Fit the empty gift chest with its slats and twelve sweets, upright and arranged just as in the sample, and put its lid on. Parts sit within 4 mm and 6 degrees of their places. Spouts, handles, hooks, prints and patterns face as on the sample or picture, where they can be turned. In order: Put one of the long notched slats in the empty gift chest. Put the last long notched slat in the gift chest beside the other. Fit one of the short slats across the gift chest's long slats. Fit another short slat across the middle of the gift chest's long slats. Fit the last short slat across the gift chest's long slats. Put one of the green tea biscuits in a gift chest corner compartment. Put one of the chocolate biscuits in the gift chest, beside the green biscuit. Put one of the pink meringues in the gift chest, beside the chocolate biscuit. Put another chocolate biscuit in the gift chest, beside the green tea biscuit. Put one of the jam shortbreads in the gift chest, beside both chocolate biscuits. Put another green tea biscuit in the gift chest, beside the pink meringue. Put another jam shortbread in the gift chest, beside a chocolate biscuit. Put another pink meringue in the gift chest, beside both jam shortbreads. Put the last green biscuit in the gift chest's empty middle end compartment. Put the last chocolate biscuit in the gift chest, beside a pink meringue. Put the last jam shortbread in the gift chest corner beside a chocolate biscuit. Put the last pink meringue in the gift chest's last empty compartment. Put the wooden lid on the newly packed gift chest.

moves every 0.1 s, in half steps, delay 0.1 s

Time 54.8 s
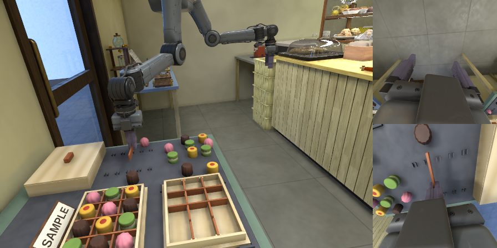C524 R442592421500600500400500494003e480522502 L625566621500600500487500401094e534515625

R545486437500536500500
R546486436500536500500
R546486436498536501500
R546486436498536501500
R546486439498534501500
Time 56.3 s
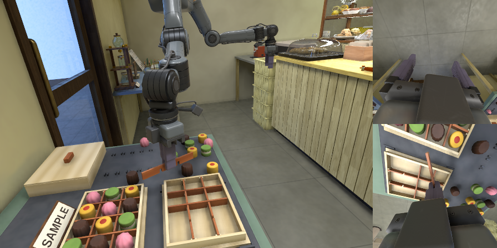C524 R481581369497600500444499583003e486509459 L625566621500600500487500401094e534515625

R546484439498536501500
R543486443498532501500
R526490464498520501500
R507498489
hold
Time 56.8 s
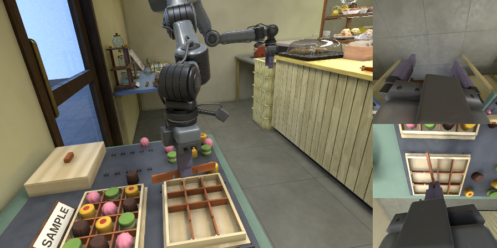C524 R491578356496600499467500595003e493493441 L625566620500600500487500401094e534515625

hold
R513496483500508500500
R524494470500516500500e498436453
R525488463497516499500e485424446
R514494480499512498500e482440462
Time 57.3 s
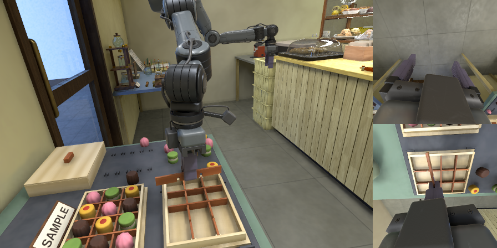C524 R494577352496600499474500597003e493486435 L625566621500600500487500401094e534515625

Re490472483
R501502502
hold
hold
hold
Re506484490 L500504500
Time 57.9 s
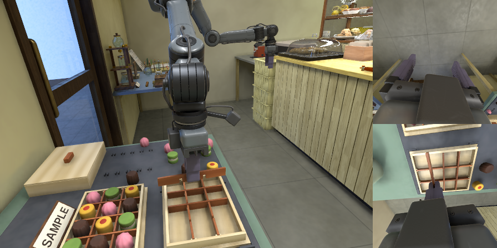C524 R495577351497600499478500598003e491478430 L625566621500600500487500401094e534515625

Re508472482 L500508500e500510500
R501496497e509480483 L500512500e500514500
Re511496491 L500516500e500518500
Re510506494 L500520500e500522500
Re510510494 L500524500e500526500
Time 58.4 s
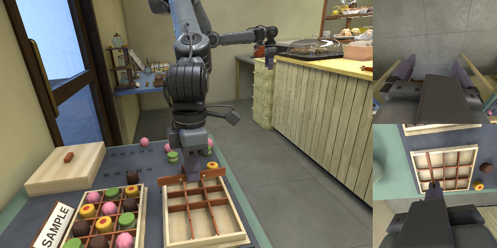C524 R495577350497600499478500598003e493474427 L625569621500600500487500401094e534517625

Re509512495 L500528500e500528500
Re508512493 L500532500e500532500
Re505514493 L500534500e500534500
Re505514493 L500536500e500538500
Re505516493 L500538500e500540500
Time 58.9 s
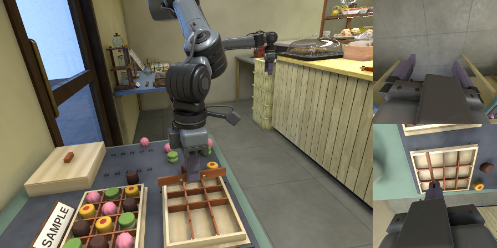C524 R495577350497600499478500598003e495477425 L625577621500600500487500401094e534526625

Re502516492 L500540500e500540500
Re500514493 L500540500e500540500
Re498516492 L500540500e500540500
R498498501e498516492 L500542500e500542500
Re496516493 L500542500e500542500
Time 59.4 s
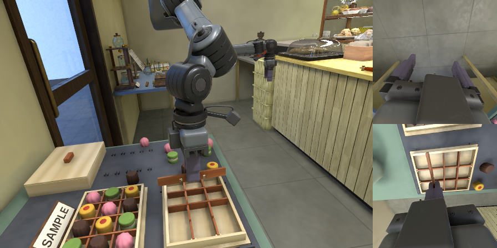C524 R495577350497600499478500598003e495482423 L625588621500600500487500401094e534536625

Re493514492 L500540500e500542500
Re493516492 L500538500e500542500
Re493518495 L500538500e500540500
Re494518497 L500536500e500536500
Re496518498 L500532500e500532500
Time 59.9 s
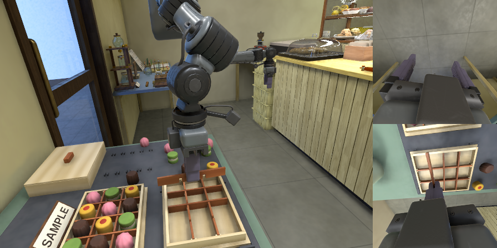C524 R495576350497600499478500598003e493487421 L625599621500600500487500401094e534548625

R500500500e506522499 L500530500e500530500
R501502502e519524501 L500526500e500528500
Re524522502 L500522500e500524500
R499502503e517518502 L500520500e500520500
Re507510500 L500516500e500516500
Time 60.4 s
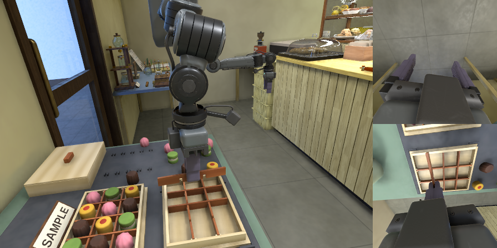C524 R495577351497600499478500598003e496492421 L625607621500600500487500401094e534556625

R499500498e507504500 L500512500e500510500
R500500500e507502500 L500508500e500508500
R501502502e504502500 Le500506500
hold
L500500500
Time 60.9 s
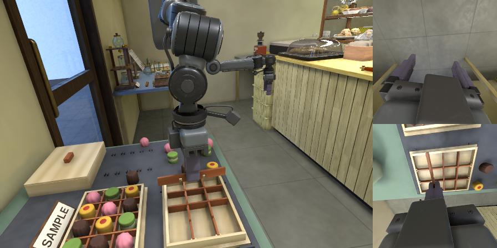C524 R495577351497600499478500598003e498494422 L625610621500600500487500401094e534558625

hold
hold
hold
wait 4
R502506496495502496500
R505510493489506493500
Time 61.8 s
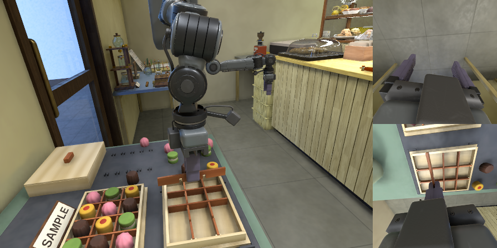C524 R495577351497600499478500598003e499494422 L625610621500600500487500401094e534558625

R507514489480508489500
R508520486476510486500
R511542480480508489500
R513560474487504494500
R509552483497502499500
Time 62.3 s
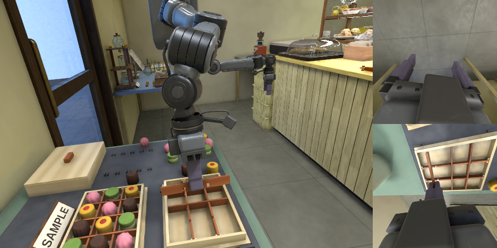C524 R497583347506598483486518597003e513502427 L625610621500600500487500401094e534558625

R503532494506502503500
R504514484505500504500
R505510476503500505500e422494480
R500520500507500505500e413490481
R489530518512502505500e458496492
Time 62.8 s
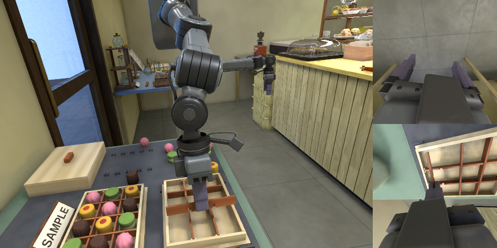C524 R499591342504599484487517598003e499503424 L625610621500600500487500401094e534558625

R491518508508504502500e513518506
R505512513512500505500e535528512
R511506507510498506500e520512507
R505506504510498506500e503498501
R496512505509500504500
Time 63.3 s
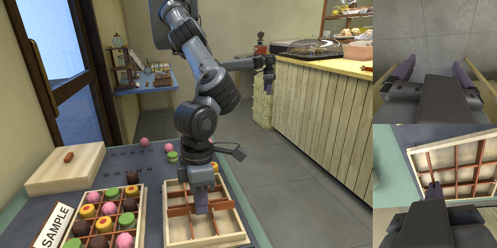C524 R499596345499600494486506599003e498505424 L625610621500600500487500401094e534559625

R496522505506502503500
R499522505504502502500
R499512503503500501500
hold
hold
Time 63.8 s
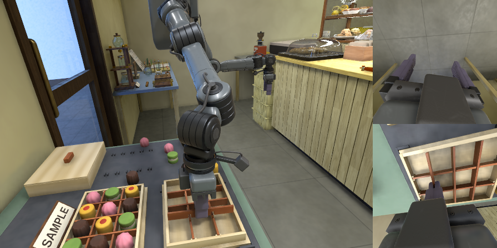C524 R498600347496600500487500599003e498508425 L625610621500600500487500401094e534558625

hold
R502502499498500501508
R502506499
R502510499e502520508
R502510499e503524510
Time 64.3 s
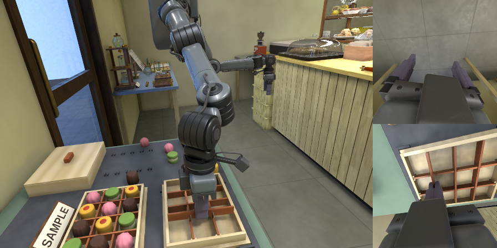C524 R498600346496600499487500599003e498508425 L625610621500600500487500401094e534558625

R504510502e502520508
R504508500501500497500e499516505
R502510499500500496500e493514504
R497512499499500494500e490514503
R497512499500500496500e490512503
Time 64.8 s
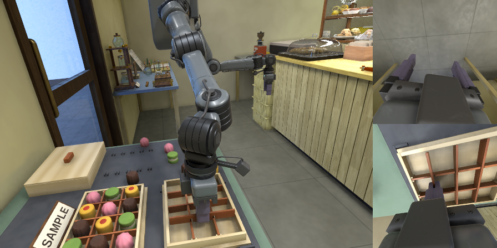C524 R499603346497600500487500599004e498514427 L625610621500600500487500401094e534558625

R497512499501500497500e492508502
R500510500e494504501
R500510500e496502500
R500510500e496502500
Re497502499
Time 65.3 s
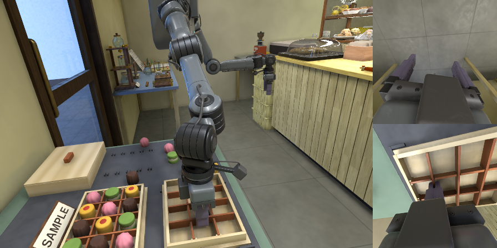C524 R499606346500600500487500599004e496516428 L625610621500600500487500401094e534558625

hold
hold
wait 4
R501502502
hold
hold
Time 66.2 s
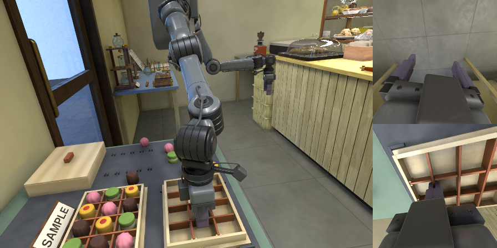C524 R499606346500600500487500599004e496516428 L625610621500600500487500401094e534559625

R501502502500500500510
hold
hold
hold
R499496498
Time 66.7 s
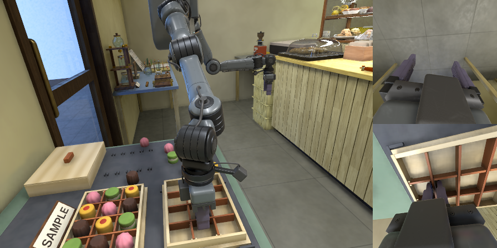C524 R499607346500600500487500599014e496516428 L625610621500600500487500401094e534559625

R499478498e507514508
R497458502501500502500e514528517
R491446524
R485446546501500502535
R480468574500500504500e477594560
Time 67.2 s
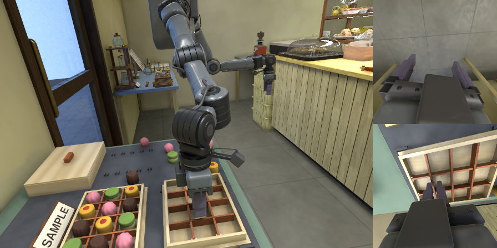C524 R497597349499600500487500599014e498523432 L625610621500600500487500401094e534558625

R474490591e439602570
R473504601500498504500e405592576
R472504599500498504500e389576580
R472504599503500505500e392560585
R468504601e406548589
